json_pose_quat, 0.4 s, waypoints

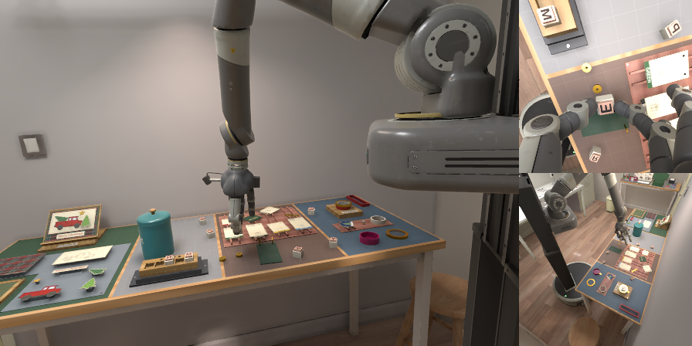R 536 -161 105, 11 -5 -99, 26 -96 7, 23, tips 0 -24 176, 30 95 176, 0 23 178, -30 95 176. Base. Camera 159 572 433, 37 -91 -21, -93 -36 -7
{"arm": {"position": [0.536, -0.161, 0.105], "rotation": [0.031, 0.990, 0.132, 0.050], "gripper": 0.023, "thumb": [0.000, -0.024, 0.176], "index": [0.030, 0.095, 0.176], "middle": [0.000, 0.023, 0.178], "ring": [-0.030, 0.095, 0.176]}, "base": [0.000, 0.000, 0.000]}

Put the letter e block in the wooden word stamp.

{"arm": {"position": [0.600, -0.090, 0.112], "rotation": [0.032, 0.985, 0.164, 0.053], "gripper": 0.009, "thumb": [0.000, -0.017, 0.174], "middle": [0.000, 0.013, 0.175], "ring": [-0.030, 0.094, 0.177]}}
